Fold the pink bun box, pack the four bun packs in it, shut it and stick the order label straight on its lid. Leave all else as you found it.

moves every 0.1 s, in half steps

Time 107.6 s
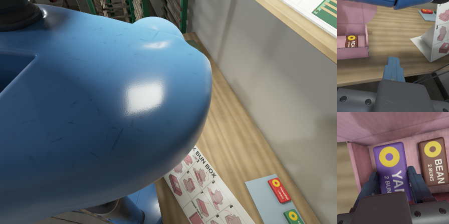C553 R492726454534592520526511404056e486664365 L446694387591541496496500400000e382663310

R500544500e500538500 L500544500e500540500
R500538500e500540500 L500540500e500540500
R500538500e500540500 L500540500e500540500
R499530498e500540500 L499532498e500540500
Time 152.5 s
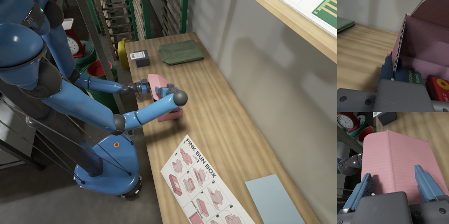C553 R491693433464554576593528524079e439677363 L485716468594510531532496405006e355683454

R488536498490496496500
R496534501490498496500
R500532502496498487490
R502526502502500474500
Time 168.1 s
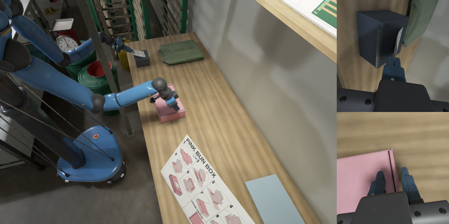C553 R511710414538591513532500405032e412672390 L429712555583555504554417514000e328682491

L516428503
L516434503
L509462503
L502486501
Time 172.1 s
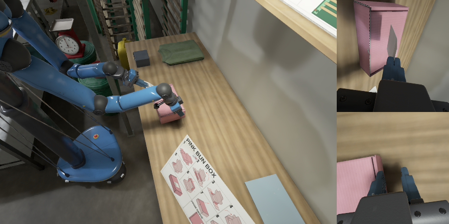C553 R517710404538591513532500405032e416670386 L469697443577563509561423519000e348678463

L603502460505496485500
L597510465503498486500
L586516467500502489500
L566518475498504493500
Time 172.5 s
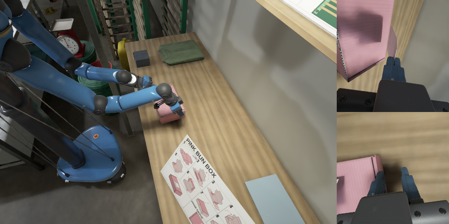C553 R517710404538591513532500405032e416670386 L490700436582557511554418518000e364668457

L547516483498502495500
L523508489
hold
hold
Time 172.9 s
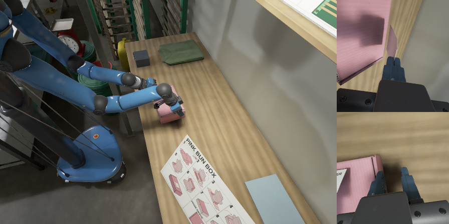C553 R517710404538591513532500405032e416670386 L494701434583555510553417518000e370663455

L500500500500502500500
hold
hold
L501504503
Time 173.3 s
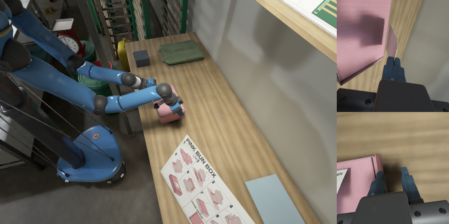C553 R517710404538591513532500405032e416670386 L494702434583555510553417518000e370663455

L501512504500502500500
L501524503
L497536501
L491538497
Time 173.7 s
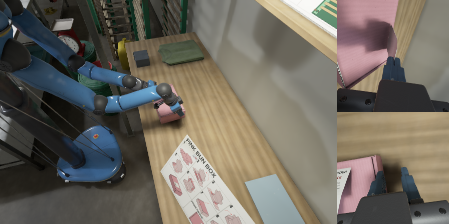C553 R517710404538591513532500405032e416670386 L494708435583556509554417517000e371662455

L483538494
L479538493
L477538492
L482536496
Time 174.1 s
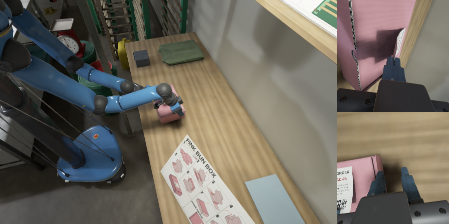C553 R517710404538591513532500405032e416670386 L490717433583556509554417517000e368664455

L488532498500500500511
L494518498
hold
hold
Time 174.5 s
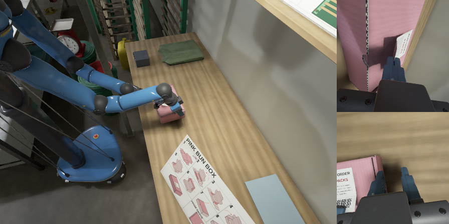C553 R517710404538591513532500405032e416670386 L489720433583555509554417517004e368664454

hold
hold
L497496501500500500503
L478484501
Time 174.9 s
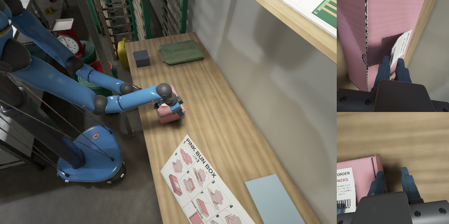C553 R517710404538591513532500405032e416670386 L488719433583555509554417517014e368665455

L462472506500500500536
L465466539
R496500505 L480462574
R493508538499500502500 L490464594
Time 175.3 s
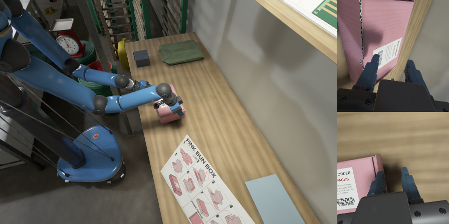C553 R516710405538591513532500405032e416670386 L482711444583556509554417517050e358673460

R489516573 L494464600
R486518588499502502500 L495466602
R483520589499502504500 L495466602
R484520586 L494464600501500498500
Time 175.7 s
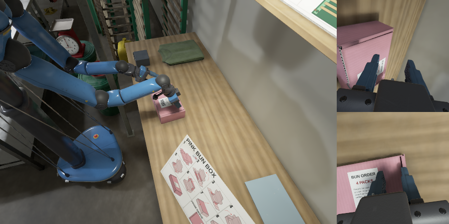C553 R513715424536592512531500405032e416669394 L481704467583556509554417517050e353676469

R481524582499500502500 L492466593
R478532575 L497478556
R480538563 L500492517
R490534535
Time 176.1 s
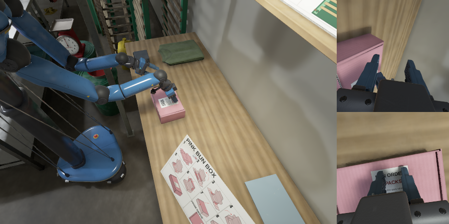C553 R509722439535593511531500405032e415668401 L480700477583555509553417517050e352677473

R497522509
R498510499
hold
R496500499
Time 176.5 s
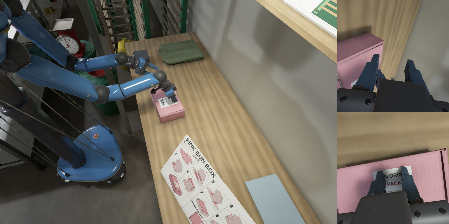C553 R509723440536592512531500405032e415667401 L480700476583555509553417517050e352677473

R491494497
R464490487
R442494479
R455508484
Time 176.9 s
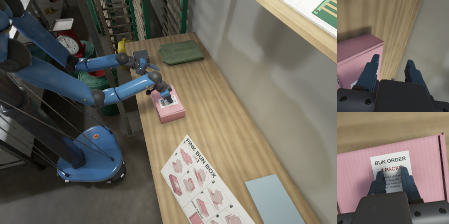C553 R502722438536593512531500405032e408672398 L480700477583555509553417517050e352677473

R483516494
R498514499
hold
R500500500
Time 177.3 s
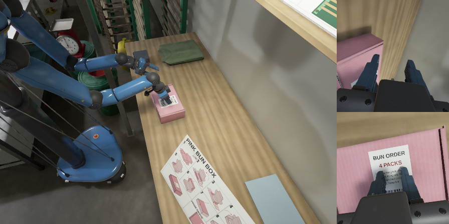C553 R500724437536593512531500405032e406673398 L480700476583555509553417517050e352677473

R492494497
R466490488
R442494479
R455506484
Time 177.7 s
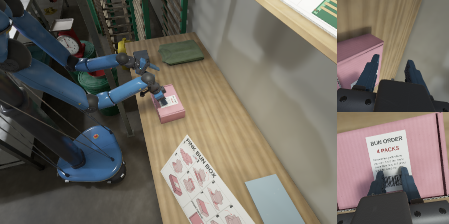C553 R492723434536593512531500405032e400677395 L480700477583555509553417517050e352677473

R483516494
R500514500
R502508501
R500500500
